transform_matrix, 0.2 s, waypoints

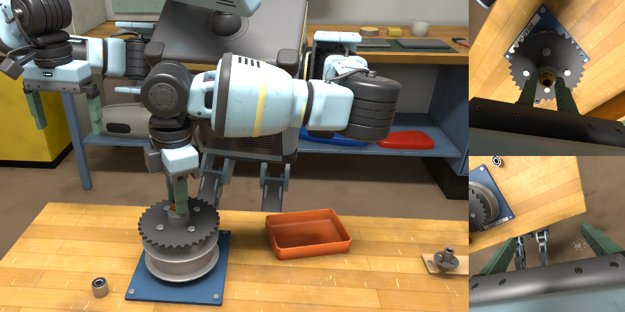R 429 -238 1024, 1 1 -100, 1 -100 -1, 110. L 497 -1 932, 0 0 -100, 77 64 -1, 30. Base. Camera 1024 226 1344, -85 -20 -49, -23 97 0
right matrix: 1.000 0.006 0.005 0.429 0.006 -1.000 0.008 -0.238 0.005 -0.008 -1.000 1.024; gripper: 0.110
left matrix: -0.637 0.771 -0.005 0.497 0.771 0.637 -0.004 -0.001 -0.001 -0.006 -1.000 0.932; gripper: 0.030
base: 0.000 0.000 0.000

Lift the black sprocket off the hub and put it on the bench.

left matrix: -0.590 0.808 -0.005 0.497 0.808 0.590 -0.004 -0.001 0.000 -0.006 -1.000 0.931
